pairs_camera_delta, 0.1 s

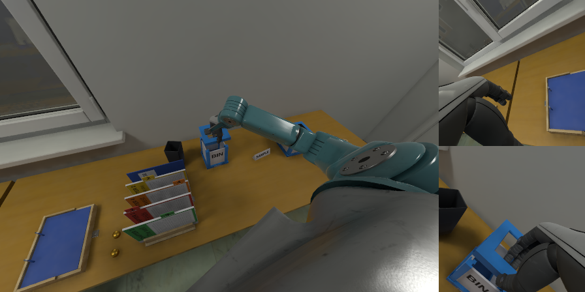R -10 -35 665, 0 68 73, -36 -68 64, 18, tips 16 28 124, 21 62 125, 4 61 125. L -530 275 266, 0 68 73, 84 40 -37, 96, tips 15 12 123, 21 -106 124, 4 -106 125. Base. Head -39 47. Camera 655, 0 -68 -73

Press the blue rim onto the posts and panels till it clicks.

R: position x=-1 y=+4 z=+6 rotation rx=+0.0 ry=-1.1 rz=+0.0 grip=-15 thumb thumb_x=+0 thumb_y=+17 thumb_z=-5 index index_x=+0 index_y=-8 index_z=-2 middle middle_x=+0 middle_y=-8 middle_z=-3 | L: position x=+0 y=+0 z=+0 | base forward=+0 left=+0 turn_left=+0.0 | head pan=+0.1 tilt=+0.0
